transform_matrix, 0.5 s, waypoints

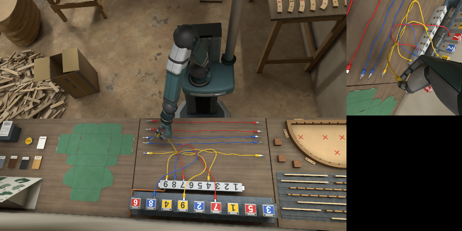R 405 -241 202, 16 -78 -60, 64 54 -54, 0, tips 14 37 123, 16 59 125, 7 45 63. Base. Camera 755 30 1388, -37 -14 -92, -5 99 -14
matrix: -0.750 0.642 0.160 0.405 0.298 0.544 -0.785 -0.241 -0.591 -0.541 -0.599 0.202; gripper: 0.000; thumb: 0.014 0.037 0.123; index: 0.016 0.059 0.125; middle: 0.007 0.045 0.063
base: 0.000 0.000 0.000

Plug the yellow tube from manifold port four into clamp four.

matrix: -0.861 0.359 0.360 0.444 -0.033 0.668 -0.744 -0.184 -0.507 -0.652 -0.563 0.205; thumb: 0.015 0.039 0.124; index: 0.016 0.054 0.125; middle: 0.006 0.043 0.075
